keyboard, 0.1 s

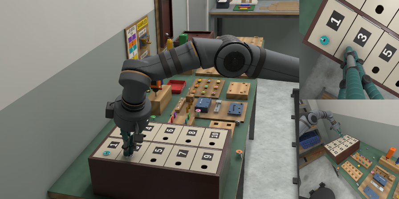R -104 601 960, -17 93 32, 58 -17 80, 2. Base. Camera 755, -3 41 91, 100 6 0

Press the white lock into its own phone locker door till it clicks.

> f4 z2
